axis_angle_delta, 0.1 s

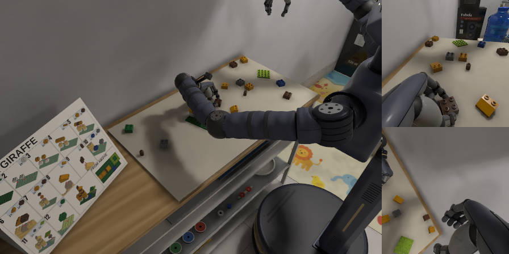R 569 -261 331, 0 0 -100, 91 42 0, 44, tips 15 17 124, 21 76 125, 4 76 125, -12 77 122, -28 79 109. L 581 97 27, -51 -26 -82, -46 89 0, 16, tips 16 -24 124, 16 -65 125, 7 -45 63, -10 -43 55, -22 -41 51. Camera -72 937 889, 50 -51 -70, -71 -70 0

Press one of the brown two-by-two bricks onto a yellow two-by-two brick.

right position: 0.0 0.0 0.0; gripper: 4.4; thumb: 0.0 0.0 0.0; index: 0.0 0.0 0.0; middle: 0.0 0.0 0.0; ring: 0.0 0.0 0.0; little: 0.0 0.0 0.0
left position: 0.0 0.0 -0.1; rotation: 0.78 -0.48 0.40 0.1; gripper: 0.3; thumb: -0.1 0.0 0.0; index: 0.1 0.0 0.0; middle: 0.0 0.0 0.0; ring: 0.0 0.0 0.0; little: 0.1 0.1 0.0
